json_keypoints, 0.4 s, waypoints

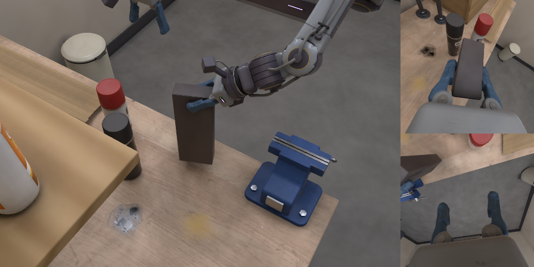R 395 -156 356, 0 0 -100, 0 -100 0, 72. L 463 15 263, 29 -76 -58, -93 -36 0, 38. Camera 953 359 892, -51 -35 -78, -54 84 -3
{"right": {"points": [394.6, -156.0, 475.9, 394.6, -109.8, 355.9, 394.5, -201.8, 355.8]}, "left": {"points": [428.1, 106.1, 332.4, 436.7, 4.1, 263.4, 490.3, 25.0, 263.2]}}

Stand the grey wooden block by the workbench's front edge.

{"right": {"points": [394.7, -156.0, 475.9, 394.7, -109.8, 356.0, 394.7, -201.8, 355.9]}, "left": {"points": [410.2, 89.4, 330.9, 405.6, -9.6, 262.4, 425.6, -8.4, 262.3]}}
